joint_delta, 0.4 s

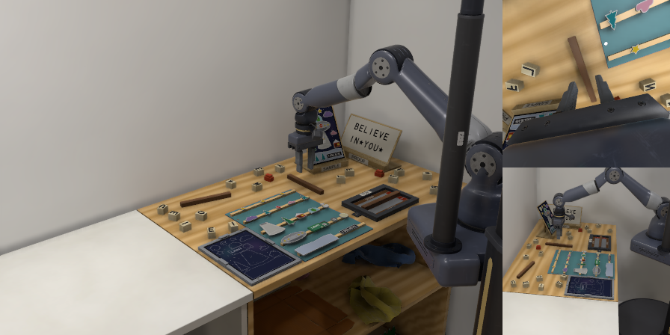R joints -42 64 50 1 67 9, 511 409 72, -2 0 -100, -53 85 1, 37. Torso joints 516. Base. Camera -1289 672 844, 92 -4 -39, -5 -100 -1

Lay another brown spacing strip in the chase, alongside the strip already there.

R499513493499487487500
